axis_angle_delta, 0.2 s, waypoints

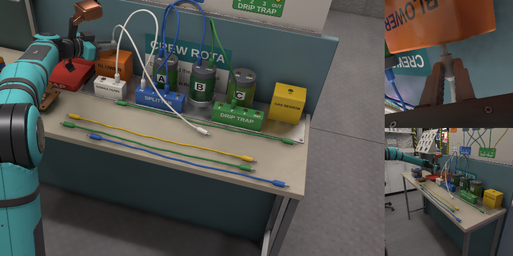R 931 402 142, 89 -39 -25, 40 92 0, 14. Camera -41 -331 860, 69 29 -67, 45 -89 7

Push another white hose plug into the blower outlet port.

position: 0.0 0.0 -1.1; gripper: 0.0
